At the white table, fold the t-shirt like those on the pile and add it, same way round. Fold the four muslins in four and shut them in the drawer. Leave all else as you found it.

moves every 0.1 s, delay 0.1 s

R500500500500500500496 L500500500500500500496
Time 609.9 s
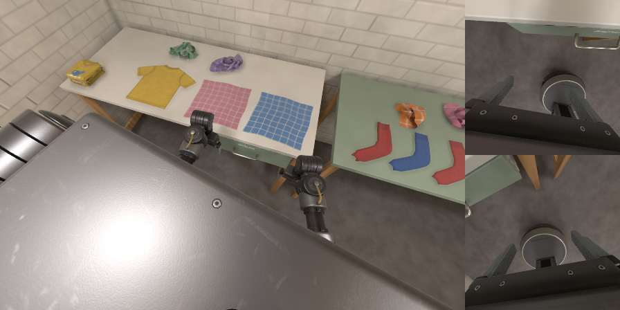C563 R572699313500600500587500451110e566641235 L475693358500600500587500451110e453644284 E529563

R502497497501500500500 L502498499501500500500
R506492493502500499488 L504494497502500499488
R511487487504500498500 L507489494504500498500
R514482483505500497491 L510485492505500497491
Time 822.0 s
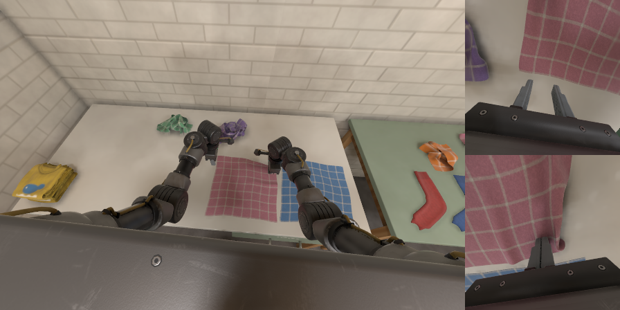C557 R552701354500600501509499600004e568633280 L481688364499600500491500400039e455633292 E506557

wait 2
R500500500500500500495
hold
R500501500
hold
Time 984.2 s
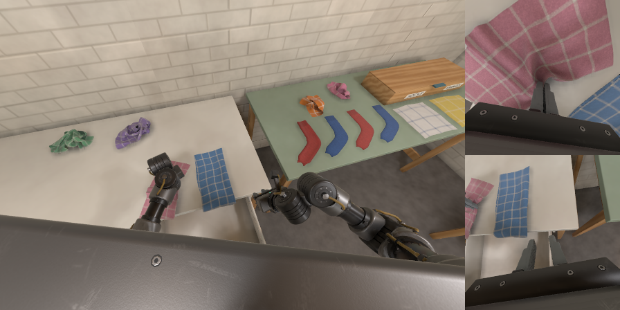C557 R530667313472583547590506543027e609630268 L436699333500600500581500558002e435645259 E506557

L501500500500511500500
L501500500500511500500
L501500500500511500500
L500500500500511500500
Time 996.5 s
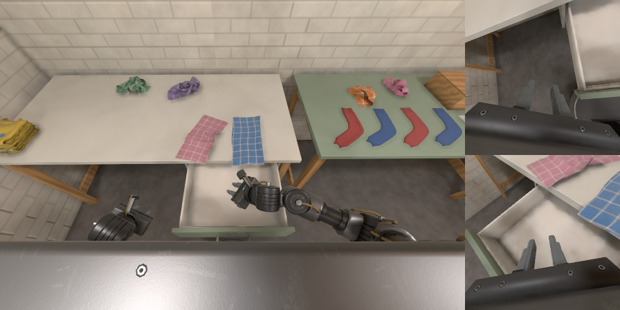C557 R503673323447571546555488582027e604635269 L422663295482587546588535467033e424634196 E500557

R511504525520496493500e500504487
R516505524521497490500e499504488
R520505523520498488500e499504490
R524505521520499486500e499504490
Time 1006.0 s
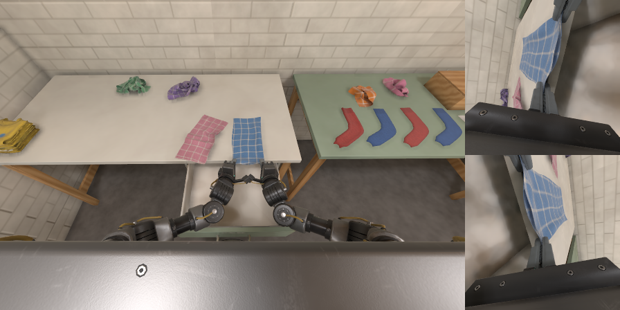C557 R539680359491542590500409542002e600637266 L507680359523540588500591458002e437642267 E500557

R499483497 L500483497
R500483497499499500500 L500482497498500500500
R500482496 L499482496
R499482496499500500500e506497504 L499482496
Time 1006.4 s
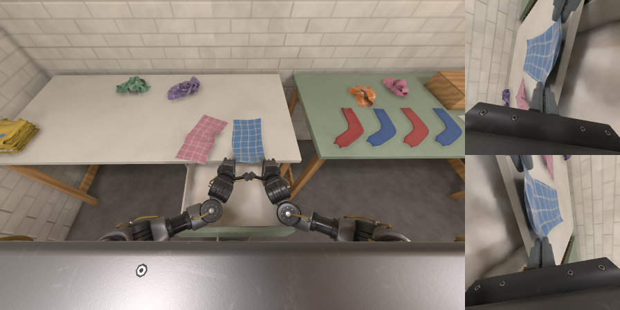C557 R539673357489544589499410544002e603636267 L507672357524543587500590456002e434642267 E500557

R499482496499500500500 L499482496
R499482497499500500500 L499482497499500501500e498499504
R499481497 L499482497e498498505
R499482497499500500500 L499482496499500500500
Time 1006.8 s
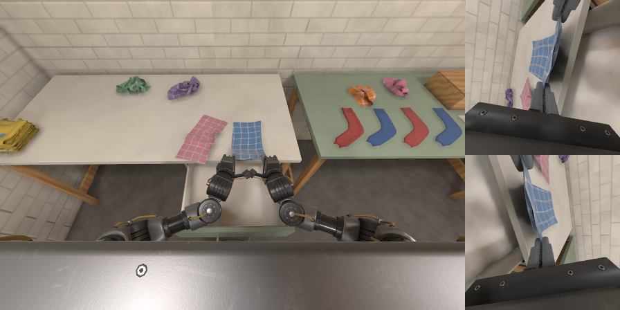C557 R539664356489545589499411545002e605635268 L507664356524544587499589455002e433641268 E500557

R498482496 L499482496499499500500
R498482496499500501500 L499482496
R498483495 L499482496
R499484495499499500500 L498483495499500500500
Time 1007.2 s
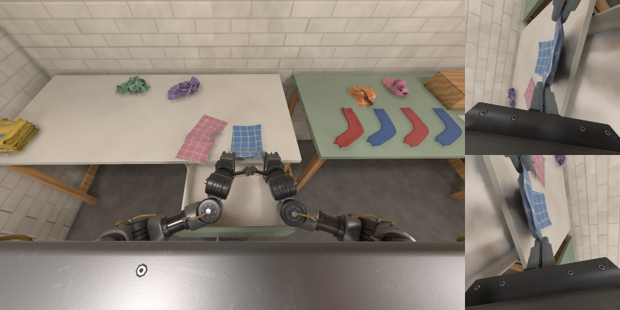C557 R538657354489546588500412547002e604635268 L506656354523545586499589454002e433641268 E500557

R498484494 L498484494
R497483494 L498483493
R496482493 L497483493500499501500
R495482492 L496482492
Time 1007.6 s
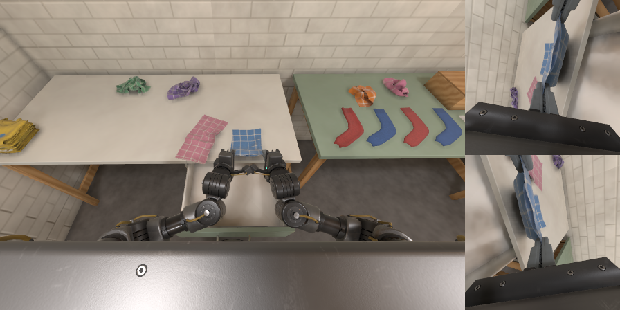C557 R537651352488547587499412547002e603635268 L505650351523546586499588453002e434641268 E500557

R495482491500500501500e481509491 L495482491
R494482490e475513484 L494482490500499500500e512503490
R493483490500499500500e469514479 L493483490e517505481
R493486489e465514475 L493485489e520506475
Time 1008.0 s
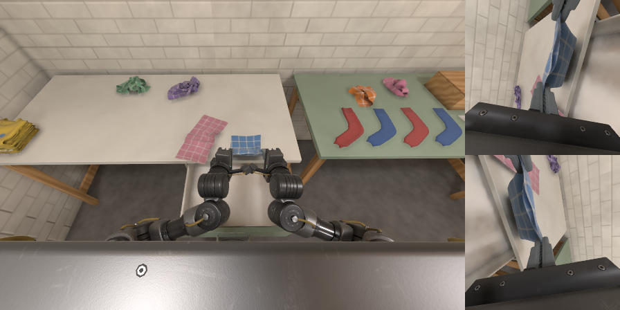C557 R535643348487547587500412548002e596639264 L503643347522546586499588453002e438642266 E500557

R493488488e464513474 L492487489e520506473
R492491488e468510476 L492491488500499500500e517504475
R492494488500500501500e474506478 L492495488e512503477
R492498487500499501500e480505477 L492498487e508503475
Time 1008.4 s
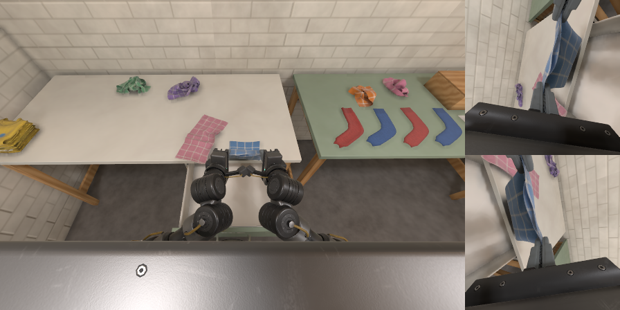C557 R532639343486547587499412547002e582644254 L500638343521546586500588453002e445645256 E500557

R491500486499498501500e484504475 L492499486e506503473
R490500485499497502500e485503473 L491500485499501500500e504502472
R490500484499497502500e486501472 L490500484e499501476
R490500483499497502500e491501477 L490500484499501499500e495501481
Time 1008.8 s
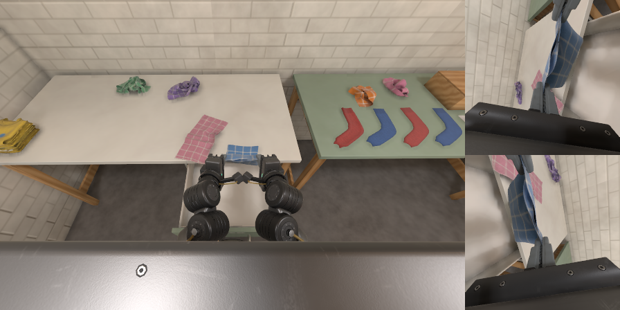C557 R528638337482548586500413548002e574646244 L496638337522547585499588452002e448646245 E500557

R490501483499497502500e496500483 L490501484499501499500e493501483
R492501483499496502500e500500485 L492502483e494500483
R494501483499496501500e502499486 L494501482499501500500e495499483
R496501482499497501500e503498486 L496501482499501499500
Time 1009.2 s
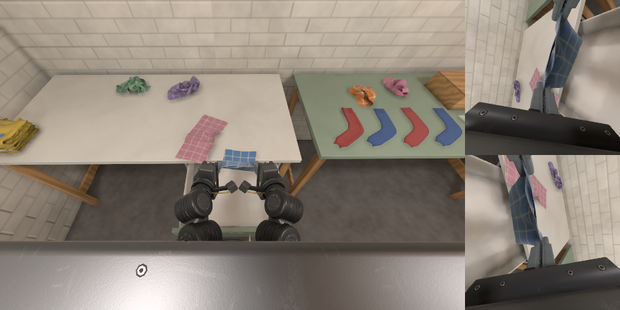C557 R524638329476549584499413550002e572646234 L492638329524548584499587451002e445646235 E500557

R497502482499498501500 L497502483498502499500
R497503482498498502500 L497503483498502499500
R497503483 L497503483499502499500
R497504483499498501500 L497504482499502499500
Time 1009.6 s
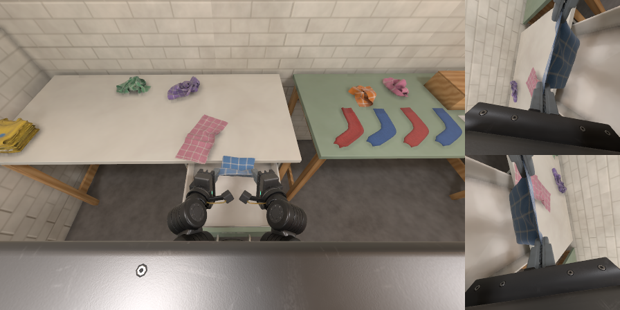C557 R523639322473550583500414551002e573645229 L491639322526549583499586449002e443646230 E500557

R498504482499498501500 L497505482499502499500
R498505483499498501500 L498505483499502499500
R499505485499498501500 L499505485499501499500
R500504488 L499504488499501499500
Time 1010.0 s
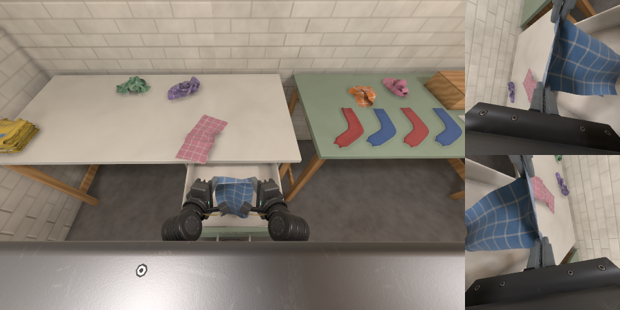C557 R522642314470550581499415553002e578644222 L490641314530550581499585448002e435645223 E500557

R500503491499499501500 L499503491
R500502495 L499501495
R500501498
hold
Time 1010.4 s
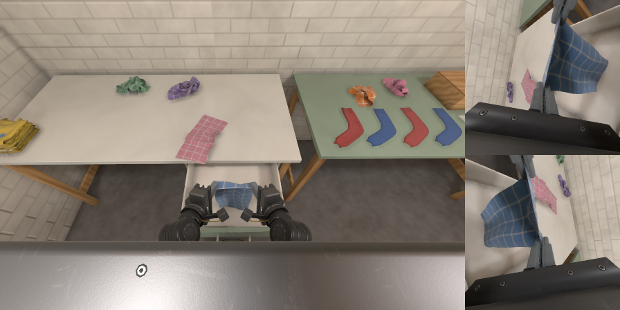C557 R522642312469551580499415553002e580643220 L490642312531550581500585447002e433644221 E500557

hold
hold
hold
hold
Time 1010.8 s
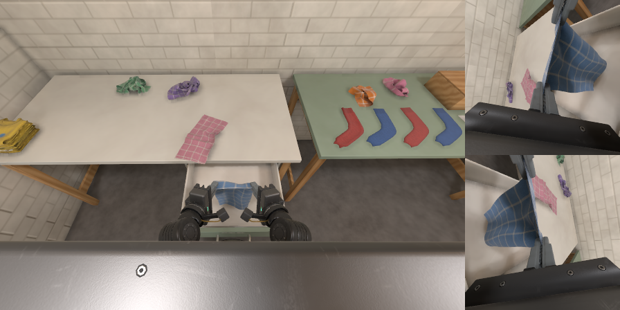C557 R522642312469551580499415553002e580643220 L490642312530550581499585447002e433644221 E500557

hold
hold
hold
hold
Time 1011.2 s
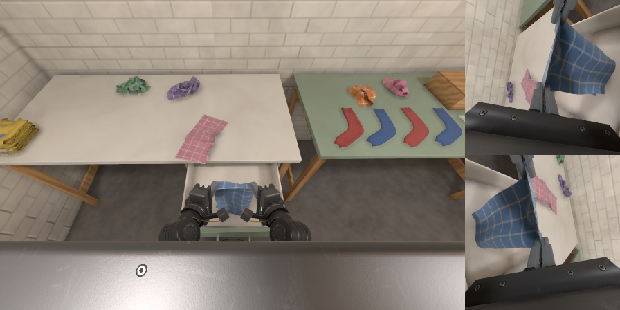C557 R522642312469551580499415553002e580643220 L490642312530550581499585447002e433644221 E500557

hold
hold
hold
hold
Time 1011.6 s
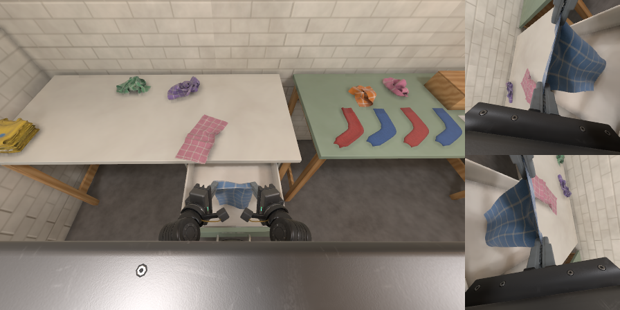C557 R522642312469551580499415553002e580643220 L490642312530550581499585447002e433644221 E500557

hold
hold
hold
hold
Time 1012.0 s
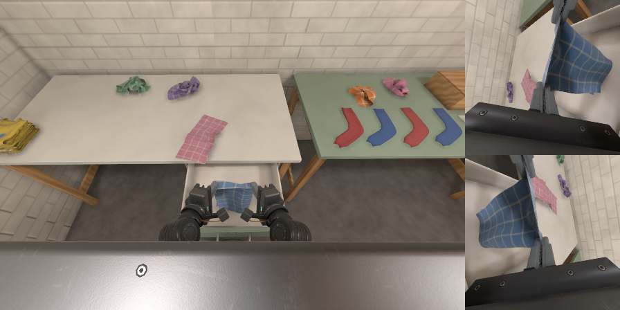C557 R522642312469551580499415553002e580643220 L490642312530550581499585447002e433644221 E500557

hold
hold
hold
hold
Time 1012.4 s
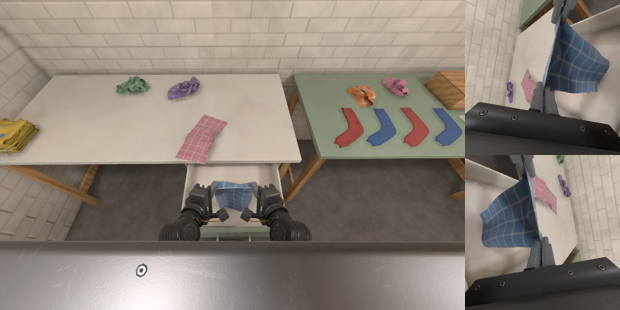C557 R522642312469551580499415553002e580643220 L490642312530550581499585447002e433644221 E500557

hold
R501503501 L499504501
R501506502 L499507502499500500500
R501509504499501499500 L499511504
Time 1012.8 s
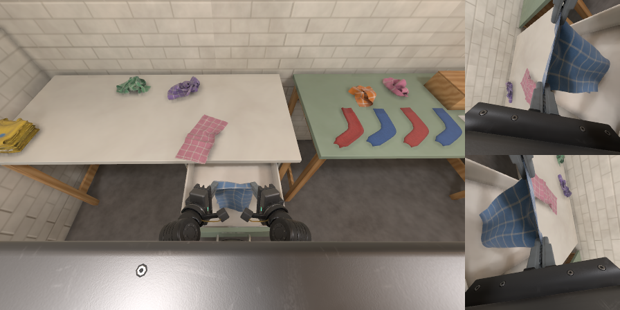C557 R522643312469551580499415553002e581643221 L490643312530551581499585447002e432644221 E500557

R501512506 L499513506499499500500
R501514508499502499500e512500514 L499515508498499500500e485500516
R502515509e513500516 L499514509498499500500e487500517
R502514510498502500500 L499514510498499501500e491501516
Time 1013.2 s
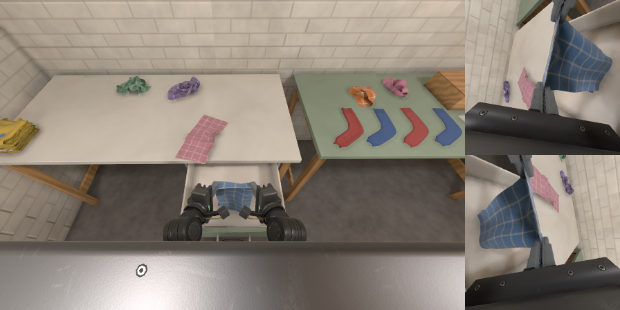C557 R522649315471552580500416554002e586644226 L490649315530552580500584445002e426644228 E500557

R501513511497502499500 L499514511498499501500
R501512513497502499500 L499512513497498501500
R501512514497502498500 L499511514497498501500
R501512515497502499500 L500511515497498502500
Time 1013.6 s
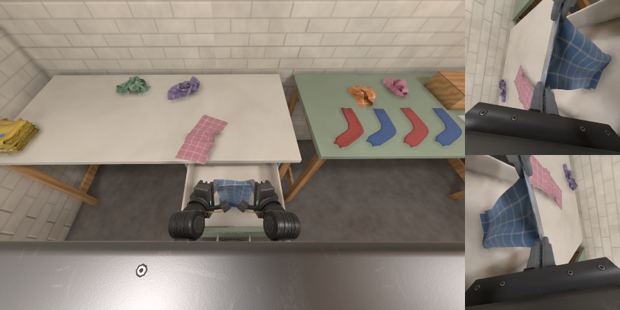C557 R522653320474555579500418557002e586644230 L490654320527555579500582443002e425645232 E500557

R501511515497501499500 L500511516497498502500
R501511515497501499500 L500511515497498501500
R501511515497502498500 L500511515497498501500
R500511514497502499500 L499512514497499501500
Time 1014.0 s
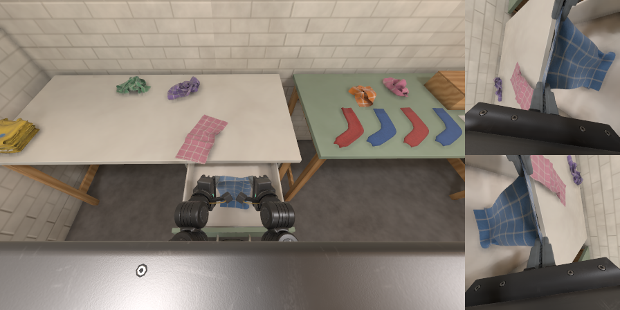C557 R522659327477559577500420561002e585645237 L490659326524559577500579439002e426645239 E500557

R500511514497501499500 L499512514497499501500
R501512514497501499500 L500512513497499501500
R501512514497501499500 L501511514497499501500
R501512513497501499500 L500512513497499501500
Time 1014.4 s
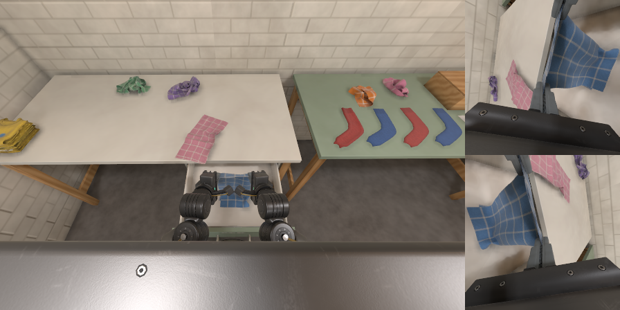C557 R522663332479562576500423563002e585645242 L490663332522562575500577436002e426645244 E500557

R500512513497501499500 L500512513497499501500
R500513513497501499500 L500512513497499501500
R500512513497501499500 L500512513497499501500
R500512512497501499500 L500512513497499501500
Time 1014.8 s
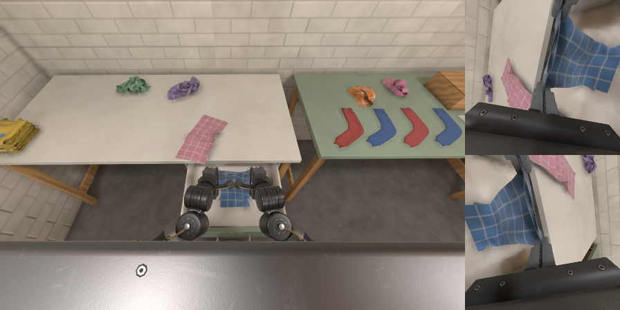C557 R522668337481565573500425566002e585644247 L490669337520566573500574433002e426645249 E500557

R500512512497501499500 L500513512497499501500
R500513512 L500513511
R500513511497500500500 L500513511498500500500
R500514510497500500500 L500514510497500500500
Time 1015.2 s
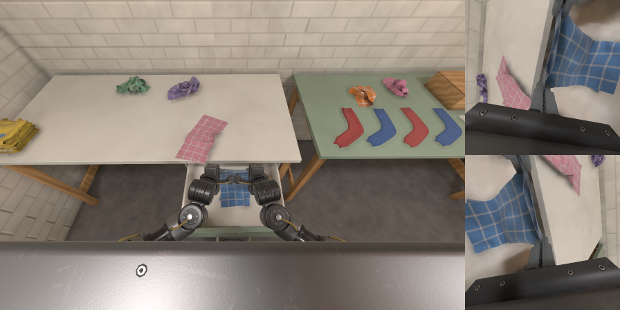C557 R522674343483568571500428569002e585644251 L490674342518568571500572431002e426644253 E500557

R500513511497500500500 L500514510497500500500
R500514510497500500500 L500514510497500500500
R500514510 L500514510497500500500
R500514509498500500500 L500514509497500500500
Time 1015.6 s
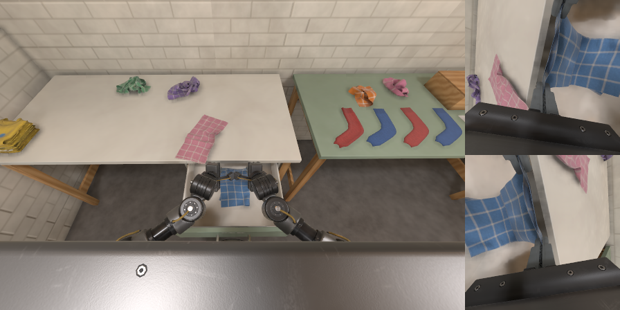C557 R522680348483571568500431572002e583644254 L490681347518572568500569427002e428644255 E500557

R500513508497500500500 L500513508498500500500
R501510506 L500510507498500500500
R500507504 L500507505
R500504502
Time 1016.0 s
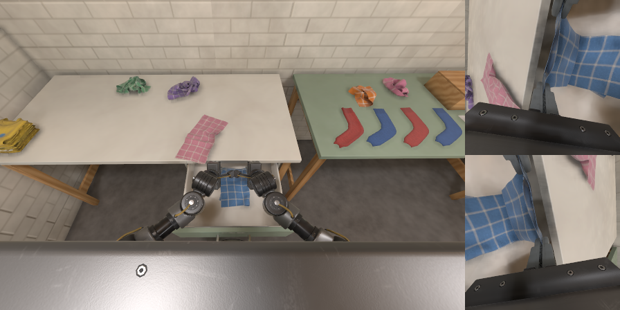C557 R522685350483573566500433574002e582644255 L490685350518573566500567426002e429644256 E500557

R500501501 L500501500
R500500500499500500500
hold
hold
